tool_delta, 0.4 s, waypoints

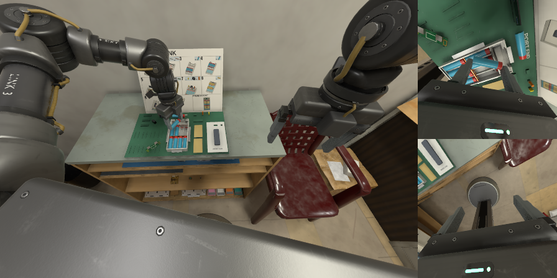R 203 259 177, 0 100 0, 98 0 -21, 110. L -157 482 440, 0 100 0, 55 0 84, 64. Base. Camera 1430, 0 81 58, 100 0 0

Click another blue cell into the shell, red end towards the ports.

R500499500 L471503504500499436491 B500500499
